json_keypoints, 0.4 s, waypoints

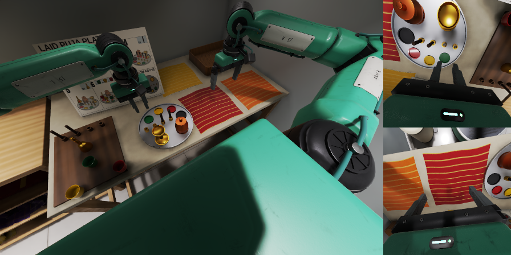R 430 -398 907, 0 0 -100, 0 100 0, 110. L 506 -50 877, 0 0 -100, 1 100 0, 28. Base. Head -32 57. Camera 114 -39 1258, 46 -29 -84, -53 -85 0
{"right": {"points": [430.7, -398.7, 1027.1, 430.4, -463.5, 907.0, 430.4, -333.5, 907.3]}, "left": {"points": [506.3, -50.0, 997.4, 506.6, -25.7, 877.4, 506.2, -73.8, 877.3]}, "base": [0.0, 0.0, 0.000], "head": [-0.555, 0.996]}

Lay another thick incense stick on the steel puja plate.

{"right": {"points": [430.5, -399.2, 1027.0, 430.2, -463.9, 906.8, 430.3, -333.9, 907.2]}, "left": {"points": [566.3, 84.4, 998.0, 566.7, 109.0, 878.1, 566.2, 61.0, 877.9]}, "base": [0.1, 0.1, 0.000]}
